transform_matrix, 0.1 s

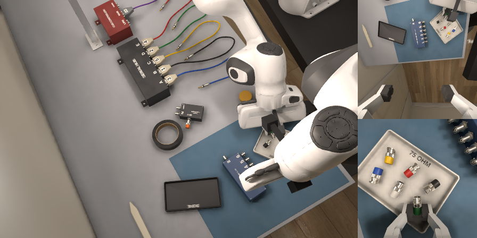R 387 93 19, 12 51 -85, 98 -22 0, 13. L 498 286 325, 11 -11 -99, -99 -2 -11, 80. Camera 689 446 1096, -4 -43 -90, -93 34 -12
right matrix: 0.187 0.976 0.115 0.387 0.834 -0.219 0.506 0.093 0.519 0.002 -0.855 0.019; gripper: 0.013
left matrix: 0.008 -0.994 0.111 0.498 -0.994 -0.020 -0.110 0.286 0.112 -0.109 -0.988 0.325; gripper: 0.080

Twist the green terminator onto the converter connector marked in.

right matrix: 0.187 0.976 0.116 0.387 0.835 -0.220 0.505 0.093 0.518 0.003 -0.855 0.022; gripper: 0.000
